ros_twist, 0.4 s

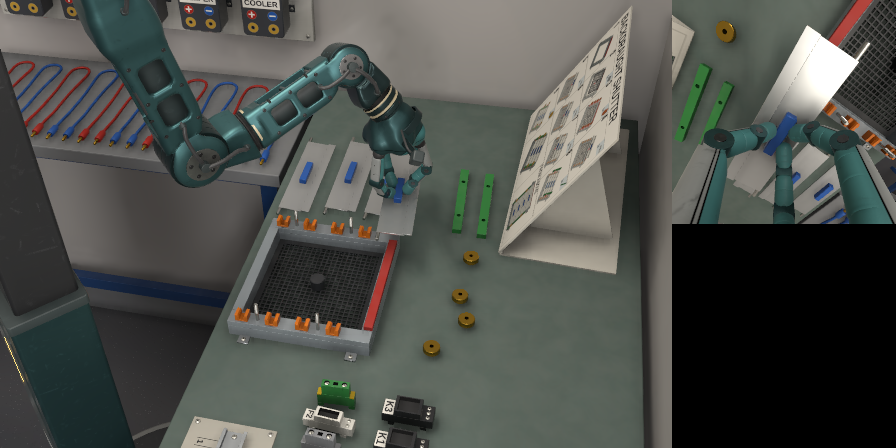R 472 -74 104, 3 -2 -100, -73 68 -4, 14, tips 0 -18 152, 12 7 150, -12 7 150. Base. Camera -215 -991 1022, 40 64 -66, 83 -55 -4

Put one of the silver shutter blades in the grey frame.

twist: {linear: {x: -0.187, y: -0.117, z: 0.000}, angular: {x: -0.03, y: -0.05, z: -0.03}}
gripper: {position: 0.000}
thumb: {thumb_x: 0.000, thumb_y: 0.000, thumb_z: 0.000}
index: {index_x: 0.002, index_y: -0.003, index_z: 0.002}
middle: {middle_x: 0.000, middle_y: 0.000, middle_z: 0.000}
cmd_vel: {linear: {x: 0.000, y: 0.000}, angular: {z: 0.000}}
